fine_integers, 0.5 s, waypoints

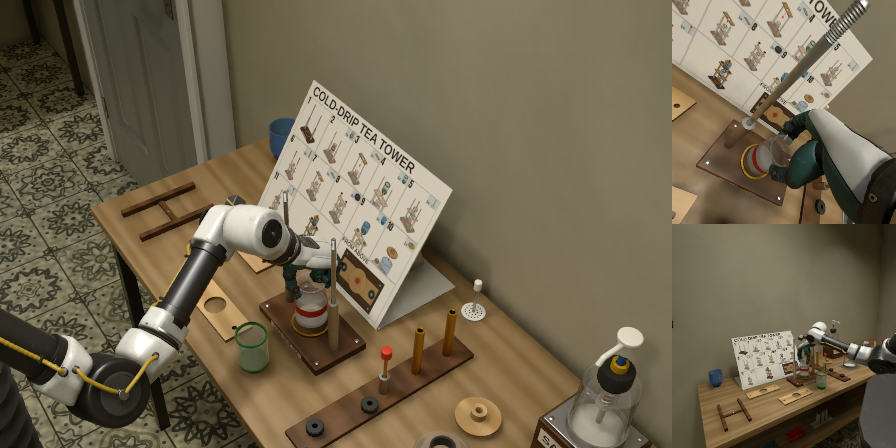R 514 -472 117, 0 -2 -100, 90 -44 1, 40, tips 16 19 124, 24 74 125, 6 74 125, -10 43 56, -22 42 51. Base. Camera -324 -979 1148, 65 36 -67, 48 -88 0
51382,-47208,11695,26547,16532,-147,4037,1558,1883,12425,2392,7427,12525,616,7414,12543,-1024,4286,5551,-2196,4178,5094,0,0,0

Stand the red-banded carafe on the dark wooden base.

51347,-47180,10168,26519,16510,-154,2538,1665,3880,12021,2264,6546,12407,606,6312,12220,-1060,4237,5601,-2126,4097,5175,-1,3,0
